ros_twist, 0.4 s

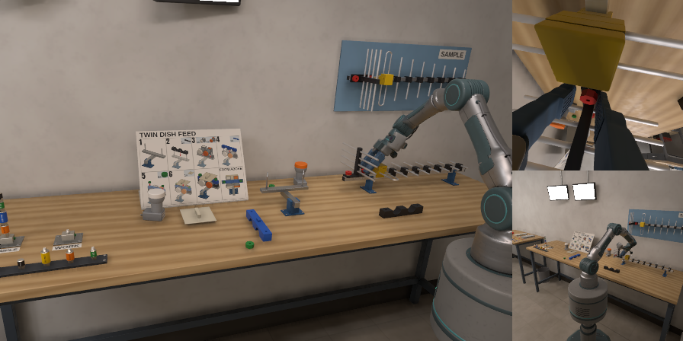R 636 -235 103, 32 48 -82, -84 54 -1, 36. Base. Camera -177 1232 631, 68 -66 -33, -68 -73 5

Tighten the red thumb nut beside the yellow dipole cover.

twist: {linear: {x: 0.006, y: -0.029, z: -0.001}, angular: {x: -0.02, y: 0.02, z: 1.64}}
gripper: {position: 0.036}
cmd_vel: {linear: {x: 0.000, y: 0.000}, angular: {z: 0.000}}
